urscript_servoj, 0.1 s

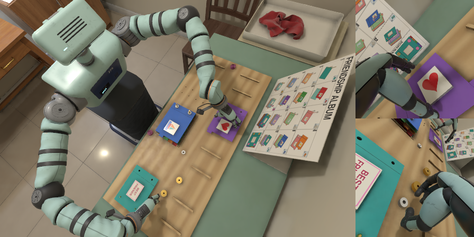R joints 75 75 -49 73 145 -88 -39, 614 -340 814, 0 0 -100, 27 96 0, 15, tips 14 20 90, 14 59 92, 5 36 62. L joints 122 49 -106 80 93 -59 83, 712 120 839, 0 0 -100, -100 0 0, 81, tips 13 10 103, 18 -89 104, 4 -89 105. Torso joints 102. Base. Camera 739 -164 1551, -29 24 -93, 84 53 -13
servoj([1.3080, 1.3170, -0.8504, 1.2766, 2.5248, -1.5388, -0.6727]) # right
rq_move(208) # right
set_thumb([0.014, 0.020, 0.090]) # right
set_index([0.014, 0.059, 0.092]) # right
set_middle([0.005, 0.036, 0.062]) # right
servoj([2.1344, 0.8621, -1.8547, 1.3997, 1.6282, -1.0310, 1.4529]) # left
rq_move(0) # left
set_thumb([0.013, 0.010, 0.103]) # left
set_index([0.018, -0.089, 0.104]) # left
set_middle([0.004, -0.089, 0.105]) # left
set_torso([0.102])
set_base([0.000, 0.000, 0.0000])

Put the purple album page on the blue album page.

set_thumb([0.014, 0.021, 0.090]) # right
servoj([2.1214, 0.8566, -1.8558, 1.3937, 1.6141, -1.0206, 1.4553]) # left
rq_move(8) # left
set_thumb([0.013, 0.000, 0.104]) # left
set_index([0.018, -0.084, 0.105]) # left
set_middle([0.004, -0.084, 0.105]) # left
set_base([0.000, 0.000, 0.0001])
